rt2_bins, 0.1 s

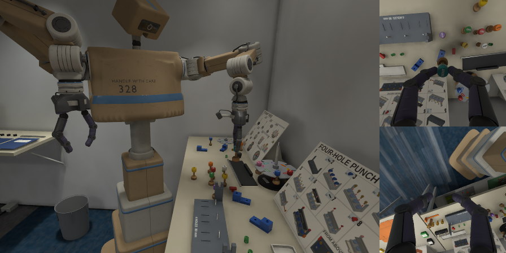R 345 -251 1089, 1 0 -100, -57 82 0, 40, tips 0 -29 146, 0 28 147. L 393 289 1015, 0 0 -100, -86 51 -1, 18, tips 0 18 146, 0 -17 146. Base. Camera 973 -206 1291, -87 43 -26, 44 90 1

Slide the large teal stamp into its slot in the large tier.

0 128 128 128 128 128 128 173 128 128 128 128 128 128 118 144 122 128 128 128 248 128 128 128 128 128 128 128 128 128
